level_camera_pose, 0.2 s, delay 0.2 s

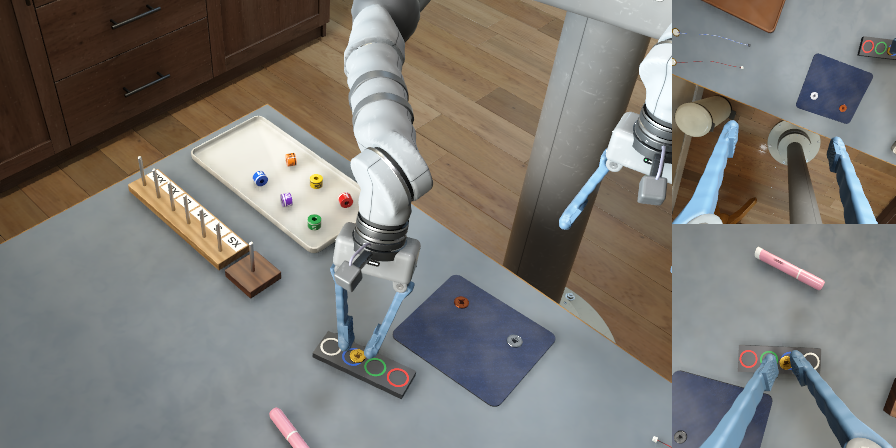R 55 868 654, -11 96 -24, -95 -3 30, 18. L 368 701 688, 0 100 0, -85 0 53, 124. Camera 920, 2 71 71, 100 -3 0
R514717413489596476405497530018 L592675422500600500415500553124

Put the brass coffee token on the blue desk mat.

R513719413489596474405497530018
